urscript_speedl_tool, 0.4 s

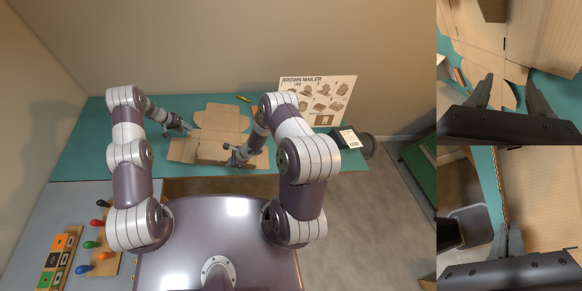R 54 810 363, -43 90 5, 8 -2 100, 7. L -179 761 546, 54 83 14, -84 51 19, 60. Base. Head -2 60. Camera 1628, 0 86 50, 100 0 0

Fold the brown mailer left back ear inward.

speedl(in_tool([0.002, 0.001, -0.018, 0.01, 0.10, -0.01]), a=5) # right
rq_move(255) # right
speedl(in_tool([-0.033, 0.040, 0.149, 0.07, -0.05, 0.02]), a=5) # left
rq_move(93) # left
set_base([0.000, 0.000, 0.000])
set_head([0.00, 0.00])
